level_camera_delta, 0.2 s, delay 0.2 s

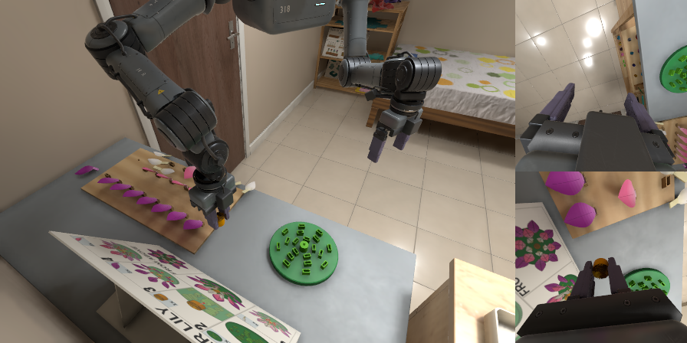R -105 501 382, 0 100 0, 63 0 77, 27. L 346 430 553, 0 100 0, -86 0 -51, 94. Base. Camera 1421, -1 67 74, 100 2 0

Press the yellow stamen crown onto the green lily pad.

R614516486500491500495 L500500500500500500500 B500500500
